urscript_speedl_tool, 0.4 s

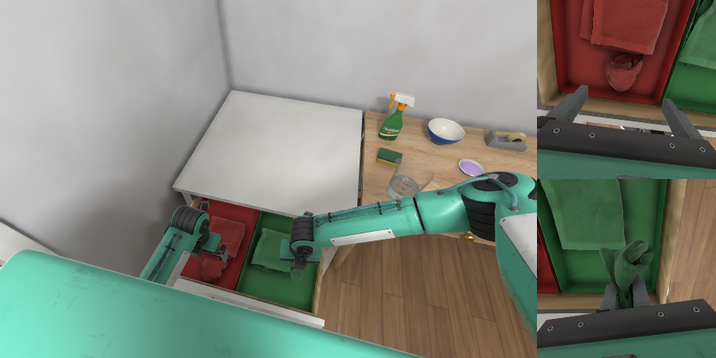R 89 784 275, 0 100 0, 100 0 -9, 16. L -195 784 309, 2 100 -1, 97 -2 -26, 110. Base. Head 14 52. Camera 1575, 0 79 61, 100 0 0

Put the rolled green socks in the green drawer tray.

speedl(in_tool([-0.081, -0.051, 0.091, 0.00, 0.00, 0.34]), a=5) # right
rq_move(222) # right
speedl(in_tool([0.000, -0.001, 0.000, 0.00, 0.00, 0.00]), a=5) # left
rq_move(0) # left
set_base([0.000, 0.000, 0.000])
set_head([0.00, 0.00])
